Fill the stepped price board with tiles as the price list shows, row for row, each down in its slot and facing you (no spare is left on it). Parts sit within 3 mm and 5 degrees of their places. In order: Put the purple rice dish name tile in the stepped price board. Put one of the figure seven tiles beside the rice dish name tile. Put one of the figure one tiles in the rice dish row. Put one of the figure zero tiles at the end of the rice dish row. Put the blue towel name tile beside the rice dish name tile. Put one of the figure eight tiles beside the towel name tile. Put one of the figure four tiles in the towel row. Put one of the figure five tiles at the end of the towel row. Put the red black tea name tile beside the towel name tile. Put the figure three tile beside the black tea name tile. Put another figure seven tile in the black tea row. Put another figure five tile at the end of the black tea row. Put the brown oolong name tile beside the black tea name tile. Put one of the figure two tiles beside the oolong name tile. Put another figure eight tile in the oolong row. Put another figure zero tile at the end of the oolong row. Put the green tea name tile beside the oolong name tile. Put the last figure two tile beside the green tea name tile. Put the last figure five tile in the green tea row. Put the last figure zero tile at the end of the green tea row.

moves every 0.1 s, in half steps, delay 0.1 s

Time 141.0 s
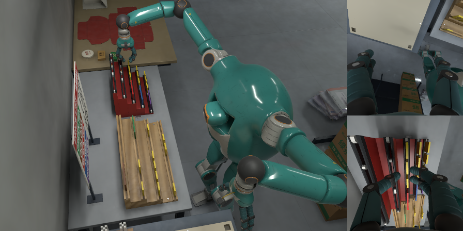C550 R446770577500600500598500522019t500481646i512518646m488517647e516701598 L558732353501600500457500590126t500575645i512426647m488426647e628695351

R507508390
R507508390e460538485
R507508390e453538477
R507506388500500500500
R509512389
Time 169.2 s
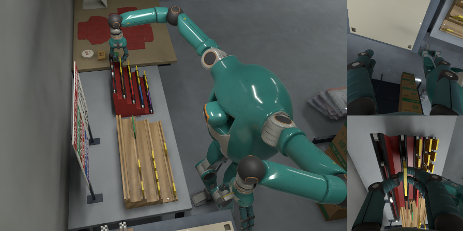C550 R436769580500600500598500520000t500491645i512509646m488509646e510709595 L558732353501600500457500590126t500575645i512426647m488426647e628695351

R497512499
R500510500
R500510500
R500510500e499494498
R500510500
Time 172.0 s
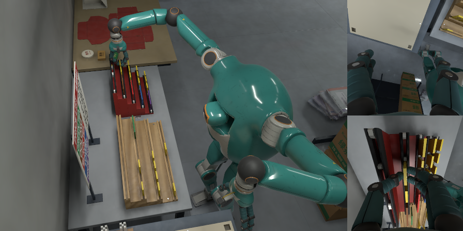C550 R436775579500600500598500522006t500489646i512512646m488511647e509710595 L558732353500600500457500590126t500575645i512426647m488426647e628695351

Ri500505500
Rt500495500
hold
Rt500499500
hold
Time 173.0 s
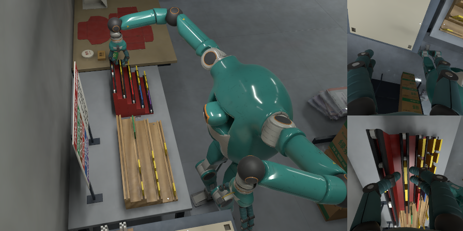C550 R436771579500600500598500521019t500482645i512517646m488518647e509708595 L558732353501600500457500590126t500575645i512426647m488426647e628695351

R513440467
R520456452
R529478429
R535498412
R536514405
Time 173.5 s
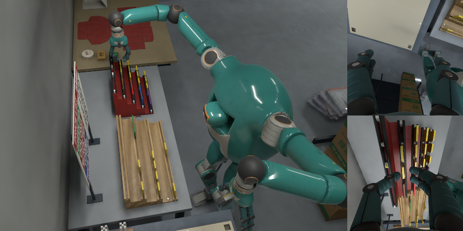C550 R440760568500600500598500522019t500482645i512517646m488518647e510705595 L558732353501600500457500590126t500575645i512426647m488426647e628695351

R538524402
R538528402500500500500
R538530402
R538530404
R538530404
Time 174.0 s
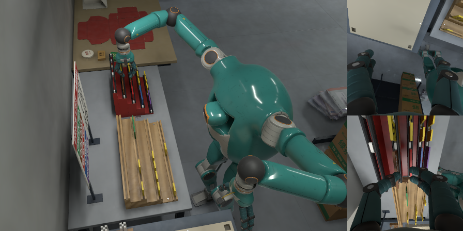C550 R452766539500600500598500522019t500482645i512517646m488518647e504711591 L558732353501600500457500590126t500575645i512426647m488426647e628695351

R536530405
R536532405e455532460
R538530402
R538528402498502501500
R538528404
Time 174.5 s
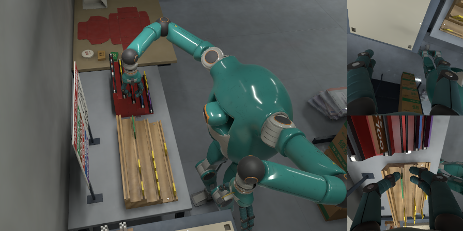C550 R462774512500600500598500522019t500482645i512517646m488518647e491721579 L558732353501600500457500590126t500575645i512426647m488426647e628696351

R538530404500500500500
R538532402
R538532402
R539530401
R539530401
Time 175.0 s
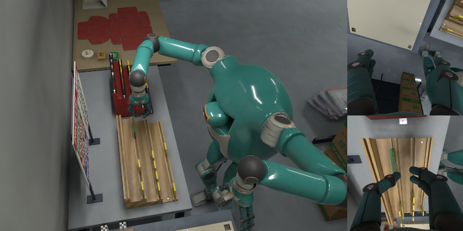C550 R472782489500600500598500521019t500482645i512517646m488518647e481730563 L558732353501600500457500590126t500575645i512426647m488426647e628695351

R538530404
R538530404
R539530401
R538530404
R532530421
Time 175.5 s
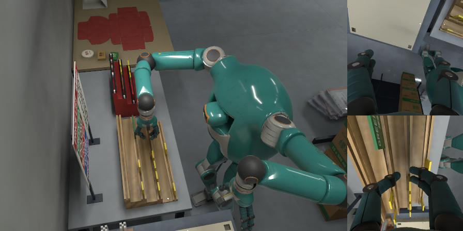C550 R482790462500600500598500521019t500482645i512517646m488518647e476739536 L558732353501600500457500590126t500575645i512426647m488426647e628695351

R525532441
R514526465498502501500
R506518487
R499510498
R500506500
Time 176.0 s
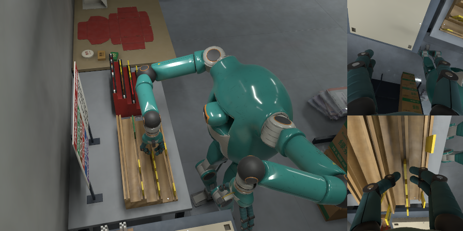C550 R488797448500600500598500521019t500482645i512517646m488518647e477744523 L558732353501600500457500590126t500575645i512426647m488426647e628695351

hold
hold
hold
R501512502
R501524502t500504500i500497501m500495500
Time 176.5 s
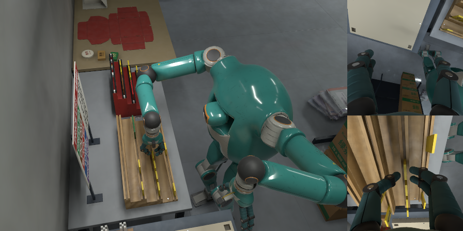C550 R488798448500600500598500521019t500482645i512517646m488518647e477744523 L558732353501600500457500590126t500575645i512426647m488426647e628696351

R500526500t500505500i500496501m500494500
R500520500t500505500i500496500
R500510500t500505500i500494500m500494500
R500504500t500505500i500494500m500494500
Rt500505500i500495500m500494500
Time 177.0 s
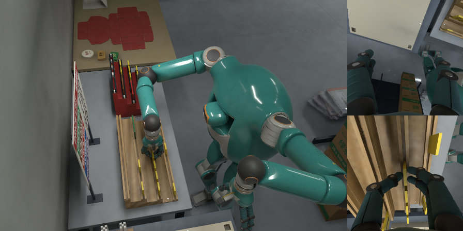C550 R488803449500600500598500521005t500489646i512511647m488510647e478747523 L558732353501600500457500590126t500575645i512426647m488426647e628696351

Rt500501500i500494500m500497500
Rt500506497i500495497m500495497
Rt500512494i500491495m500490495
R500498500t500518490i500488493m500487493
R500484500t500517491
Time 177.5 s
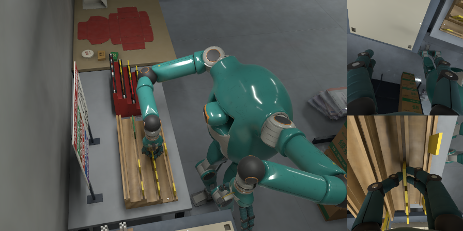C550 R488803449500600500598500521001t500490645i512508646m488508647e478747523 L558732353501600500457500590126t500575645i512426647m488426647e628696351

R498466501t500516492i500488495m500487494
R498450511
R495440527
R488440552
R482448575
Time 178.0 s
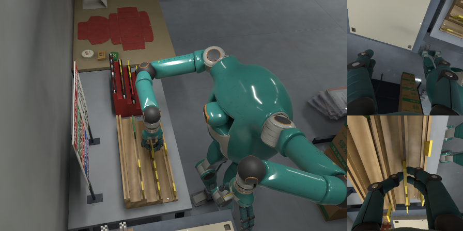C550 R487791453500600500598500521001t500491645i512508646m488508646e476742525 L558732353500600500457500590126t500575645i512426647m488426647e628696351

R481460591
R478464600
R477466601
R476468599
R476470599
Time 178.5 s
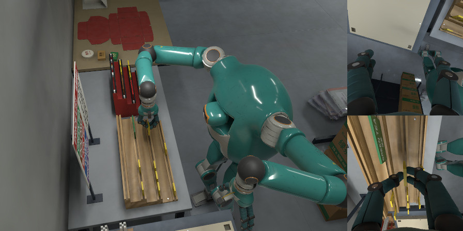C550 R481780481500600499598500520001t500491645i512508646m488508646e479732555 L558732353500600500457500590126t500575645i512426647m488426647e628696351

R474468600
R471468599e544452592
R471468599
R471468597
R468468596
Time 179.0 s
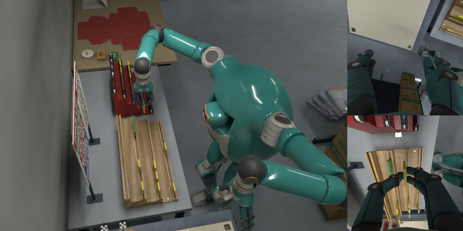C550 R474772505500600499598500520001t500491645i512508646m488508646e488722576 L558732353500600500457500590126t500575645i512426647m488426647e628695351

R466466596
R465468595
R464468595
R463468593502500499500
R461468594
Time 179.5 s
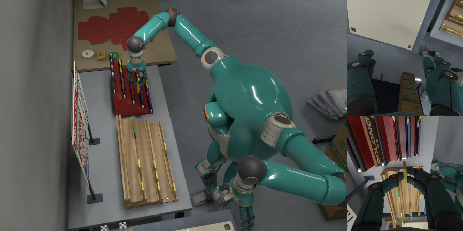C550 R465763531500600500598500520001t500491645i512508646m488508646e505709592 L558732353500600500457500590126t500575645i512426647m488426647e628695351

R460468592
R460468590
R458470591500500500500
R456470592
R453470591
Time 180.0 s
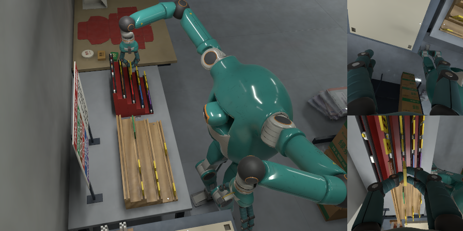C550 R453755556500600500598500520001t500491645i512508646m488508646e516700596 L558732353500600500457500590126t500575645i512426647m488426647e628695351

R452470587
R452472587500500500500
R452482587
R453494584
R458512570
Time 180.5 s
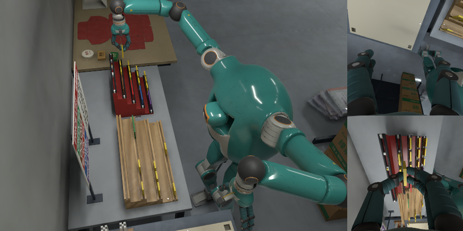C550 R440748581500600499598500520001t500491645i512508646m488508646e513702596 L558732353500600500457500590126t500575645i512426647m488426647e628695351

R467532553
R479554534
R488570520
R495574510
R497568503
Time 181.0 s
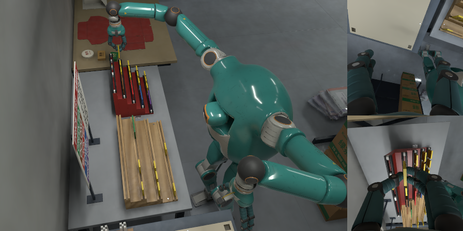C550 R433761592500600500598500520001t500491645i512508646m488508646e508709594 L558732353500600500457500590126t500575645i512426647m488426647e628695351

R498546501
R499526498
R499510498
R500504500
hold
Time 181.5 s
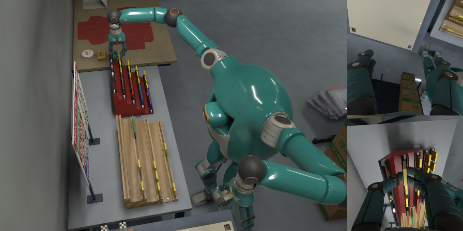C550 R433770592500600500598500520001t500491645i512508646m488508646e508711595 L558732353500600500457500590126t500575645i512426647m488426647e628695351

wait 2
R502502499
R503506503500498500500
R503508503
R503508501
R500510500
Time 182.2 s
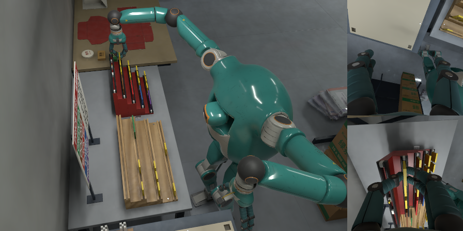C550 R434771592500600500598500521001t500491645i512508646m488508646e509711595 L558732353501600500457500590126t500575645i512426647m488426647e628695351

R500510500
R500512500
R499510498
R497510499
R497510499
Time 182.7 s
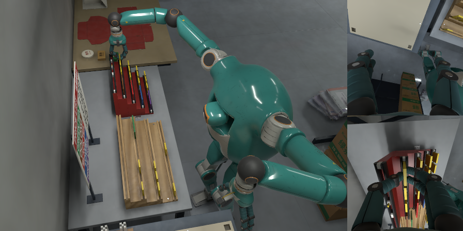C550 R434774592500600500598500521001t500491645i512508646m488508646e509712595 L558732353501600500457500590126t500575645i512426647m488426647e628695351

R499510498
R500506500
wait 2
Rt500510496i500493497m500492497
Rt500502500i500499500m500499500
Rt500499500i500501500m500501500
